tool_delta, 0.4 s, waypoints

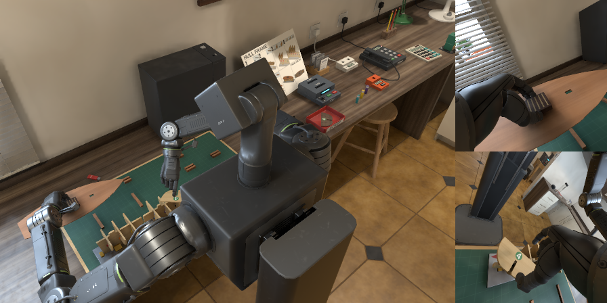R -186 986 876, -6 100 -3, 0 -3 -100, 43, tips 13 1 100, 13 77 100, 5 37 62, -8 34 55, -18 32 49. L -526 963 779, 16 87 46, 59 29 -75, 28, tips 13 -19 104, 19 -60 105, 6 -60 105, -8 -36 47, -18 -35 42. Base. Camera 1135, 0 68 73, 100 0 0

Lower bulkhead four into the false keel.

R500500495500500500500t500500500i500501501m500500501r500500500l500501500 L500500500500500500485t503475492i499515496m499511496r500500500l501501501 B500500500
